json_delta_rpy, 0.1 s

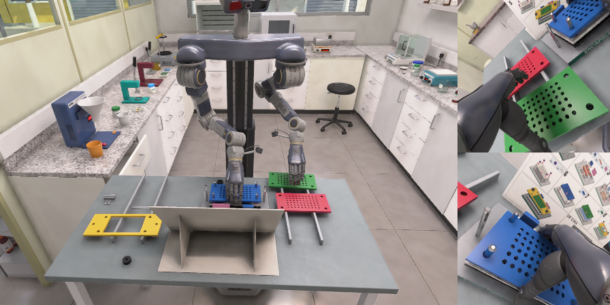R 335 -5 61, 4 0 -100, 100 -1 4, 96, tips 15 -18 121, 21 114 119, 4 109 123, -13 111 120, -28 104 102. L 200 239 64, 5 -1 -100, -99 10 -5, 96, tips 15 30 111, 21 -124 112, 4 -124 114, -12 -124 110, -28 -118 92. Base. Camera 1283 -4 854, -85 -4 -52, -3 100 -2

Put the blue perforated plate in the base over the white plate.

{"right": {"thumb": {"thumb_x": -0.1, "thumb_y": -6.6, "thumb_z": -3.7}, "index": {"index_x": 0.0, "index_y": 5.7, "index_z": -3.6}, "middle": {"middle_x": 0.0, "middle_y": 4.9, "middle_z": -2.7}, "ring": {"ring_x": 0.0, "ring_y": 3.8, "ring_z": -2.7}, "little": {"little_x": -0.1, "little_y": 6.3, "little_z": -4.7}}, "left": {"position": {"x": -0.2, "y": -0.9, "z": -4.2}, "thumb": {"thumb_x": 0.0, "thumb_y": -3.8, "thumb_z": 3.2}, "index": {"index_x": 0.0, "index_y": 3.6, "index_z": 2.9}, "middle": {"middle_x": 0.0, "middle_y": 2.5, "middle_z": 2.1}, "ring": {"ring_x": 0.0, "ring_y": 2.3, "ring_z": 1.8}, "little": {"little_x": -0.1, "little_y": 1.0, "little_z": 1.1}}}
